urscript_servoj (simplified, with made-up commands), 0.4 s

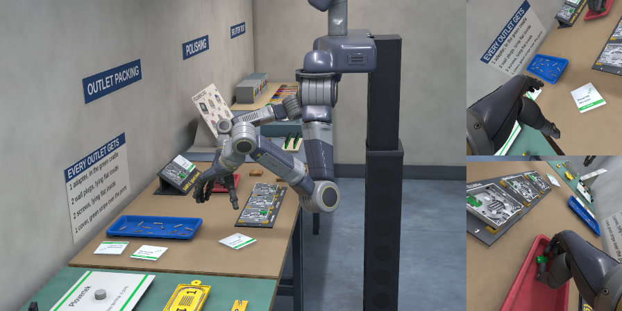R joints 55 55 -93 69 96 -69 -86, 457 -194 9, 0 0 -100, -6 100 0, 10, tips 17 29 106, 17 65 108, 6 43 74, -10 40 66, -21 39 60. L joints 87 23 -43 113 54 -107 -47, 354 359 165, 0 0 -100, -87 50 0, 96, tips 15 12 123, 21 -106 124, 4 -106 125, -13 -107 122, -28 -104 102. Torso joints 632. Base. Camera -10 1887 756, 20 -94 -28, -98 -19 -4
right: servoj([0.9557, 0.9537, -1.6246, 1.2090, 1.6691, -1.1989, -1.5019])
right: rq_move(228)
right: set_thumb([0.017, 0.029, 0.106])
right: set_index([0.017, 0.065, 0.108])
right: set_middle([0.006, 0.043, 0.074])
right: set_ring([-0.010, 0.040, 0.066])
right: set_little([-0.021, 0.039, 0.060])
left: servoj([1.5136, 0.3976, -0.7513, 1.9799, 0.9432, -1.8642, -0.8120])
left: rq_move(0)
left: set_thumb([0.015, 0.012, 0.123])
left: set_index([0.021, -0.106, 0.124])
left: set_middle([0.004, -0.106, 0.125])
left: set_ring([-0.013, -0.107, 0.122])
left: set_little([-0.028, -0.104, 0.102])
set_torso([0.632])
set_base([0.000, 0.000, 0.0000])

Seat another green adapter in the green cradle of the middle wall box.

right: servoj([0.9548, 0.9487, -1.6252, 1.2035, 1.6658, -1.1947, -1.5074])
right: rq_move(233)
right: set_thumb([0.017, 0.032, 0.106])
right: set_index([0.017, 0.062, 0.108])
right: set_ring([-0.010, 0.040, 0.067])
set_base([0.000, 0.000, -0.0002])
